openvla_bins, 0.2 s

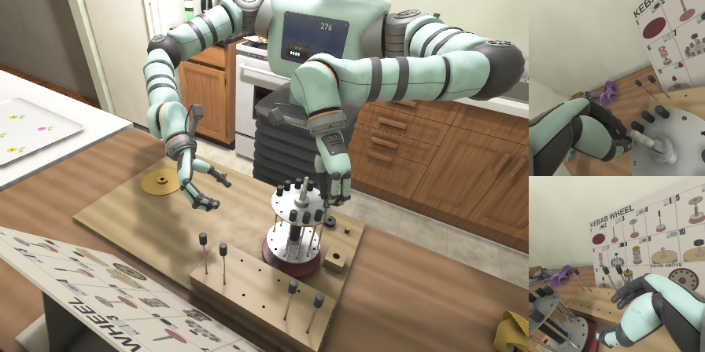R -90 34 573, 84 53 13, -35 70 -62, 40, tips 13 13 105, 18 66 105, 3 66 105. L 112 38 506, -1 82 57, -36 -54 76, 7, tips 13 -30 104, 18 -50 105, 3 -49 106. Base. Camera 541, 7 -78 -62

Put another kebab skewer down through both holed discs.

128 128 128 128 128 128 128 128 128 128 128 128 128 128 128 128 127 136 134 128 128 128 0 128 128 128 128 128 128 128 128 128 128 128 128
